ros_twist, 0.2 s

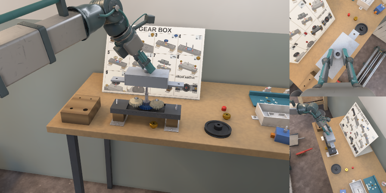R 705 -389 208, 39 -46 -80, -76 -65 0, 25. Camera -53 -495 507, 87 13 -47, 16 -99 2

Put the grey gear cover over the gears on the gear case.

twist: {linear: {x: -0.004, y: 0.002, z: -0.042}, angular: {x: 0.00, y: 0.00, z: 0.04}}
gripper: {position: 0.000}
